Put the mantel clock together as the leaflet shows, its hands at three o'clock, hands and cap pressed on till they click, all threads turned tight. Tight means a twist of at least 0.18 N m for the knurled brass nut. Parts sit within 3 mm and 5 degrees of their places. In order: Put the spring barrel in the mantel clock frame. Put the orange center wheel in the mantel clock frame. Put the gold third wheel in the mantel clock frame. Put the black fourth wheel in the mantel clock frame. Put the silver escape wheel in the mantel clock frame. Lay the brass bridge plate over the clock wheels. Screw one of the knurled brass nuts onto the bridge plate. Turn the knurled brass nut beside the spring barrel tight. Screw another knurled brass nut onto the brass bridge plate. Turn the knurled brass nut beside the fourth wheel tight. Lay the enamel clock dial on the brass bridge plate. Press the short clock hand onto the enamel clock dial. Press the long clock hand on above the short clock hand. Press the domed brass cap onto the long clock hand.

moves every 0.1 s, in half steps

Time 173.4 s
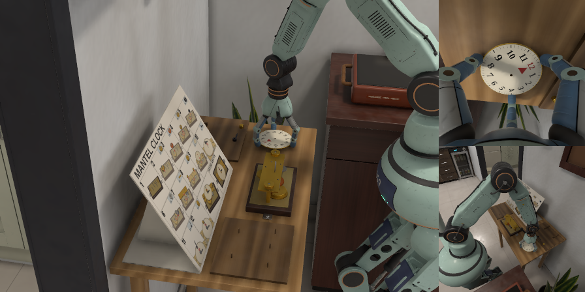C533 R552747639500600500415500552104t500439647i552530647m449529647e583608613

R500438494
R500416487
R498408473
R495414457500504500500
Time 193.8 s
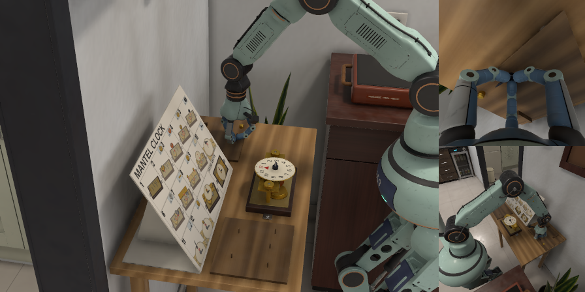C533 R521749639500600501401500488008t500488632i510506632m490506632e571620611

R500486500
R502468499
R502440496
R504418489500498500500
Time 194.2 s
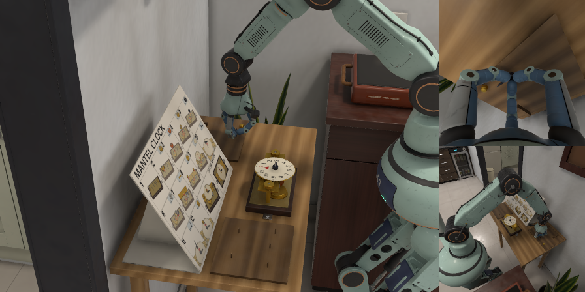C533 R521742638500600501401500488007t500488632i510505632m490506632e574616609

R512410471500490500500
R519414452499478498500i496498498m503498498
R528434428499450498500m504498498
R533458413500422500500t500503498i496498497
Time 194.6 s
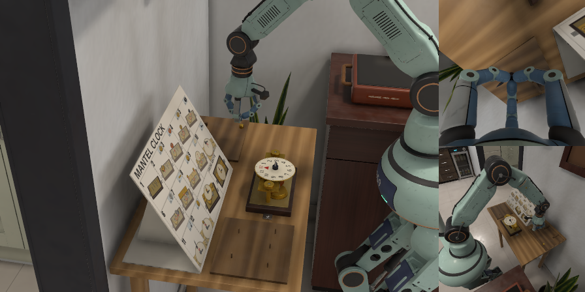C533 R525724628499600500405500469007t500488632i510505633m490506632e584603601

R537480405500416500500
R537492402500422497500
R538500401500426497500
R538502401499428498500
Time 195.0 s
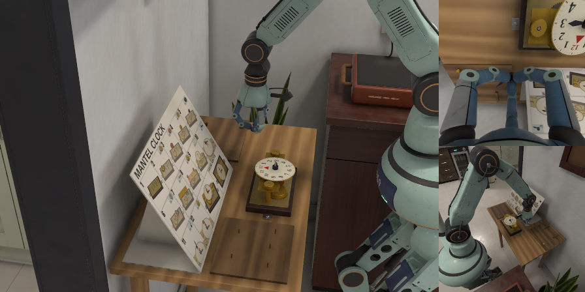C533 R534722607500600501440500420007t500488632i510505632m490506632e591595591

R539500398499426498500
R539500398500426500500
R537502405500430500500
R535502415499438498500
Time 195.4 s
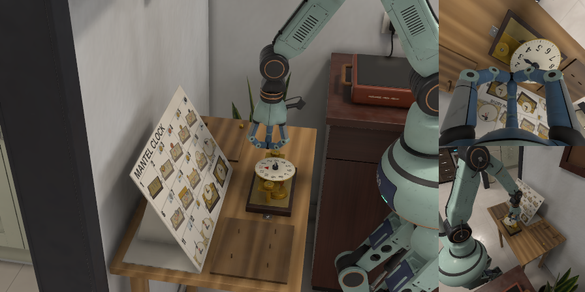C533 R542722585499600501491501400007t500488632i510505632m490506632e597591582

R524506439499454498500
R514510467497472500500
R504508486497486500500
hold
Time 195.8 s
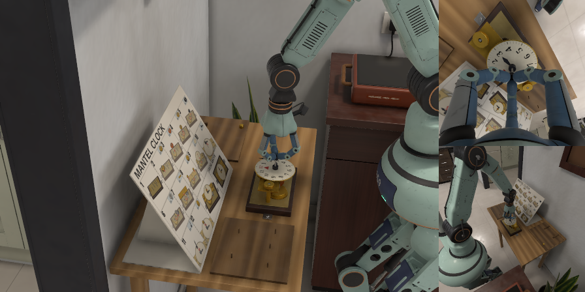C533 R546723576500600500516500401007t500488632i510505632m490506632e598591579

hold
hold
R500502500500504500500
R502502499500510500500
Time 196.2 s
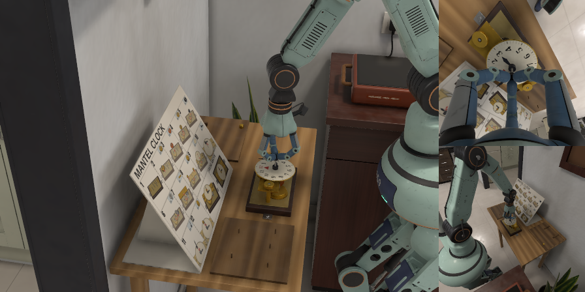C533 R546724576500600500515500401007t500488632i510505632m490506632e598591579

R502504499500512500500
R500508500
R500510500
R500508500
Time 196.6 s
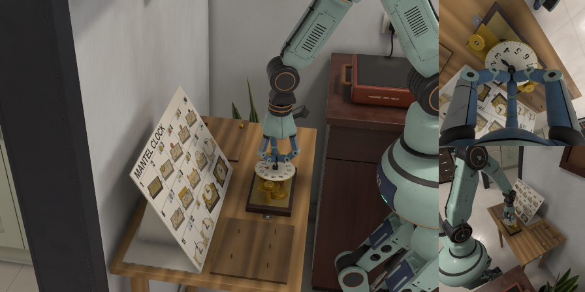C533 R546725576500600500510500401007t500488632i510505632m490506632e597592579

R500508500
R500510500t500502499i495498497m504497497
R500510500
R500510500i496499498m503497498
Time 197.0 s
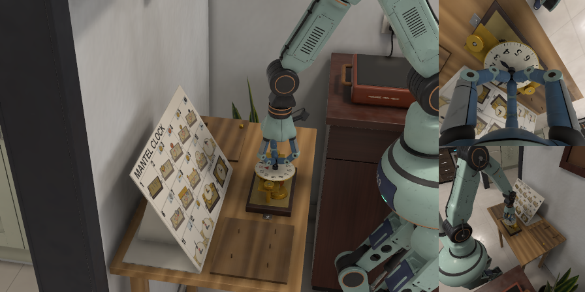C533 R546727576500600500510500401007t500488632i510505632m490505632e595592579

R500510500t500501499i497499498m502498498
R500508500
R500506500
R500500500t500502499i496499498m503498498
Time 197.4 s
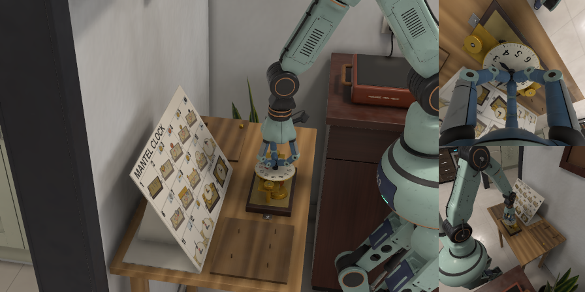C533 R546728576499600500510500401007t500488632i510505632m490505632e594593579

hold
hold
hold
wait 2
Ri497499498
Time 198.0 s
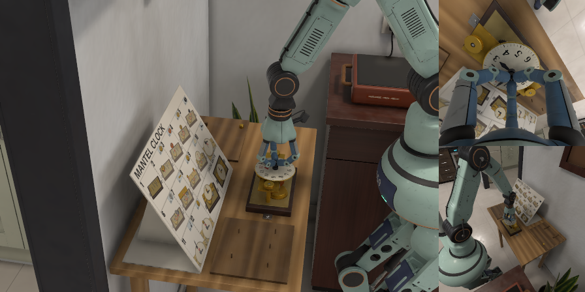C533 R546728576500600500510500401007t500488632i510506632m490505632e595593579

R500504500
R500508500t500501500
R500510500
R500512500t500502500i497498498
R500514500i496498498m504497498
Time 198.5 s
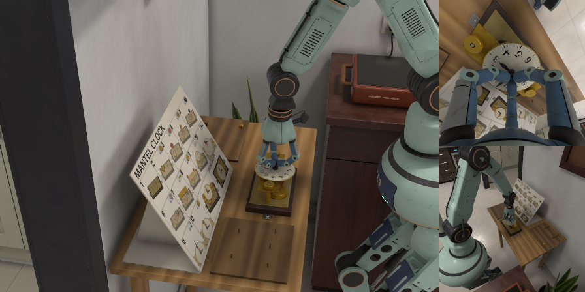C533 R546729576499600500510500401008t500488631i510506632m490506632e594593579

hold
R500512500t500502500
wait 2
R500508500
R500504500i497498499m503498499
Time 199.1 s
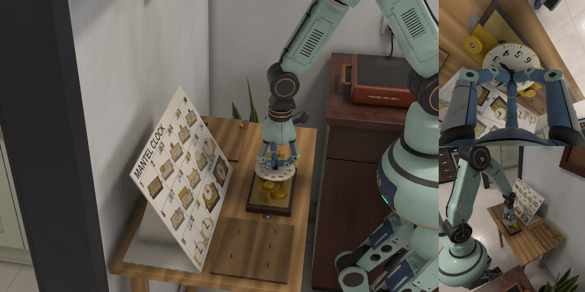C533 R546729576499600500510500401008t500488631i510506632m490506632e594593579

R500502500t500501500i499499500m501499500
R500502500t500499500i501501500m499501500
Rt500496500i503502500m497502500
R500498500t500494501i505503500m495503500
R500486500t500494500i506504500m493504500
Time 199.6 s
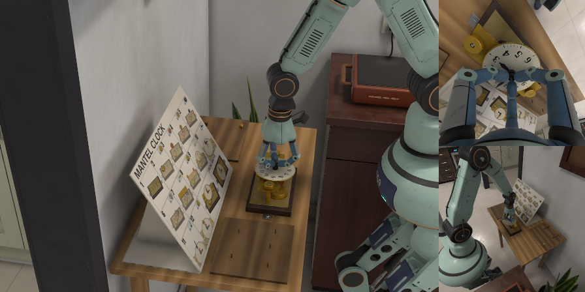C533 R546729576500600500510500401013t500484632i512507632m488507632e594593579

R500474506t500496500
R494470526i503502501m497502501
R486470554t500499501
R481484579
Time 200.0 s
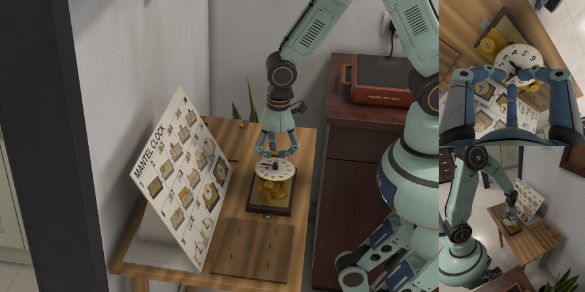C533 R545722582499600500510500401023t500480632i516510632m483510632e598591582

R478500593502498499500i501500500
R477508599
R477506602
R477506599
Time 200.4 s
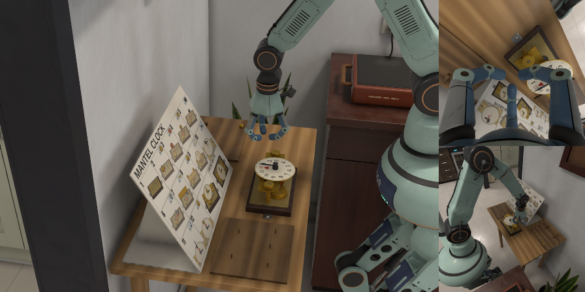C533 R540723603500600499511499401024t500480633i517510633m482510633e594594590

R477506599501498502500
R476506600
R477508602
R477508599
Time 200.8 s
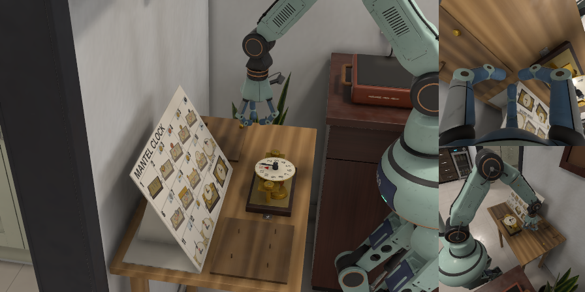C533 R534724625500600499512499401024t500480633i517510633m482510633e589599599

R477506599503498500500
R477506599
R477510596
R480522584
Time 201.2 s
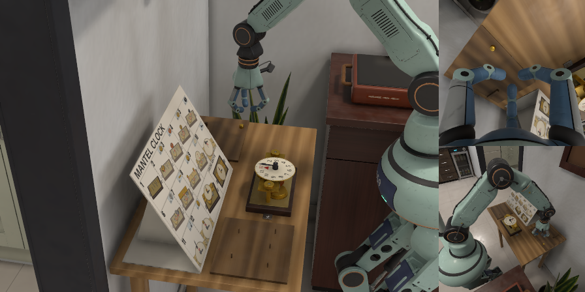C533 R529726647500600499513499401024t500480633i517510633m482510633e584606610

R484538570
R490552546
R494558524
R498550510501498502500
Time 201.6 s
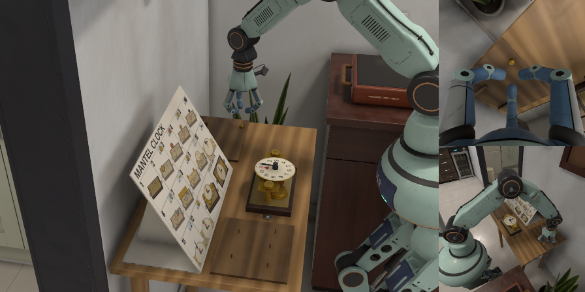C533 R527736657500600499513499401024t500480633i517510633m482510633e578616618

R500534503
R500518500
hold
hold
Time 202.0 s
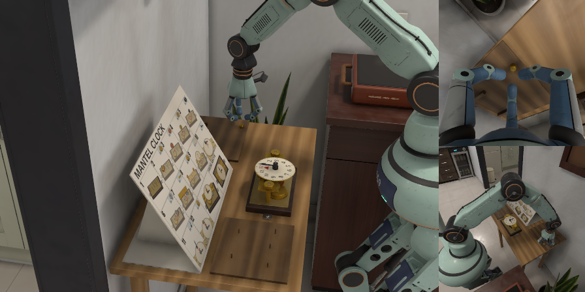C533 R527741658500600500514500401024t500480633i517510633m482510633e577618619

hold
R502510499
R503520497
R503526497
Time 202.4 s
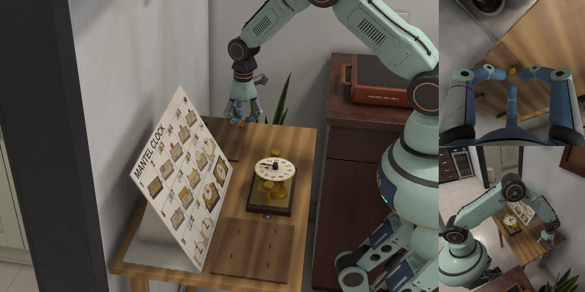C533 R527744657500600500514500401024t500480633i517510633m482510633e576619620

R503528500t500505500i496497500m504497500
R501526502
R500522500t500505500i496498500m504497500
Rt500504500i496498500m505498500
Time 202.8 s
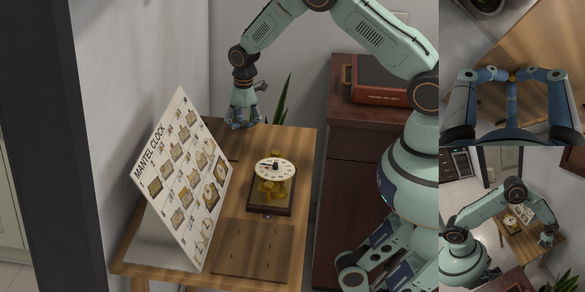C533 R527749657500600500514500401015t500486633i514508633m486507633e575622621

Rt500504500i496498500m505498500
R500500500t500504500i496498500m505498500
Rt500500499i499500500m502498500
Rt500502498i497498497m503498497
Rt500503497i495497496m505497496
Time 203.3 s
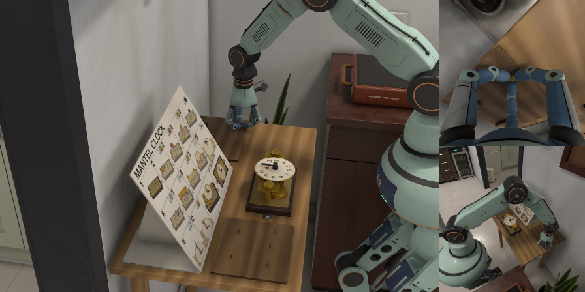C533 R527749657499600500514500401009t500487633i511507633m489506633e574623621

Rt500503498i496498497m504498496
Rt500502499i497498498m503498498
hold
hold
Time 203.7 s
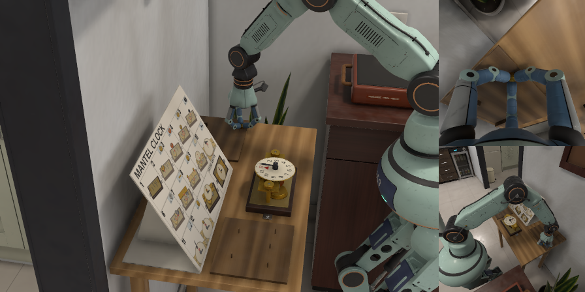C533 R527749657499600500514500401009t500488632i511507632m489506633e574623621

R500484500
R502464499
R502436496m504498497
R504414486
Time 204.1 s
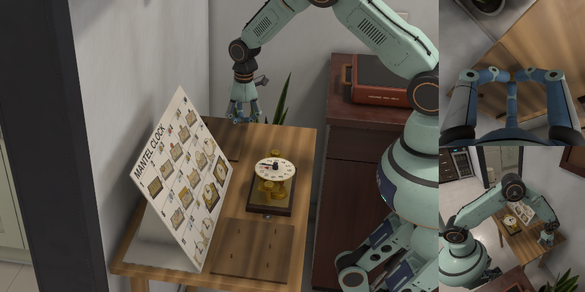C533 R527742657499600500514500401009t500488632i511506632m489506633e577618619

R508406464
R513414441i496497497
R517438419t500503499
R520462404
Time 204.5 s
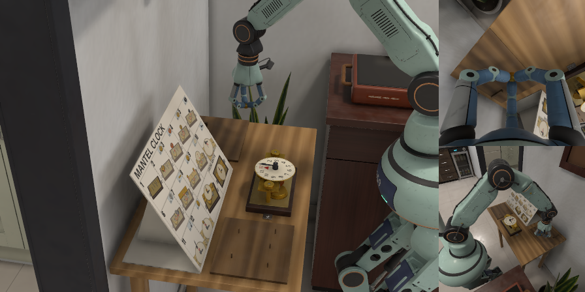C533 R530724645499600500514501401009t500488632i511506632m490506633e586604609

R525484394t500503498
R525496391
R524500390
R523500393
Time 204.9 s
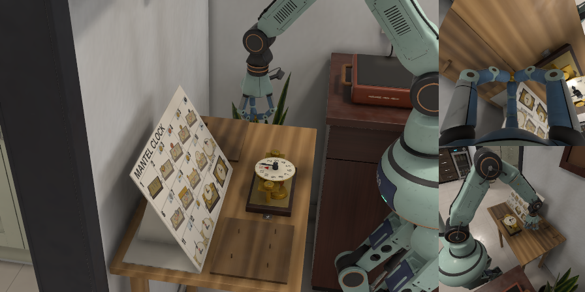C533 R535721622499600501514501401009t500488632i511506632m490506633e592596597

R523502393
R524502390
R525500391
R525500391
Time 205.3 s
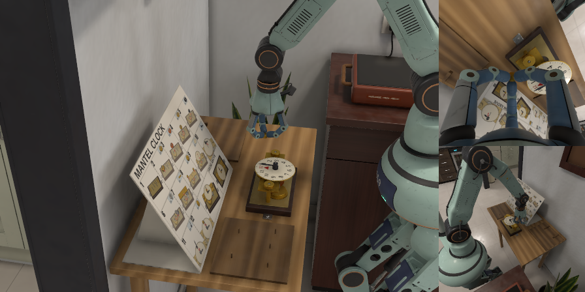C533 R541722598499600501514501401009t500488632i511506632m490506633e596592587

R523502395
R521502405
R515506432496500498500
R509510461
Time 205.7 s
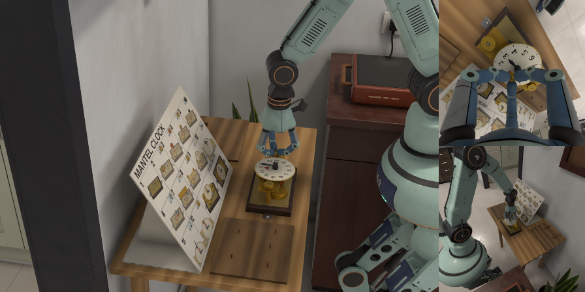C533 R546722578500600501514501401009t500488632i511506632m490506633e599590580

R503508485
hold
hold
hold
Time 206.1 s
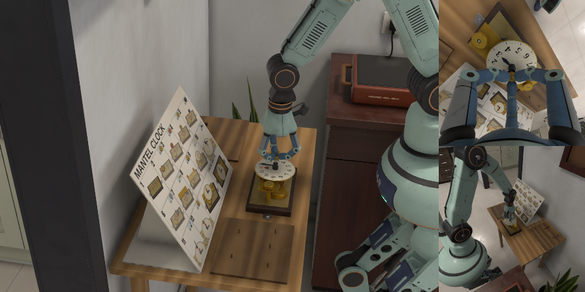C533 R546723576500600500514500401009t500488632i511506632m490506633e598591580

R500502500
R499504498
R499506498
R498508501
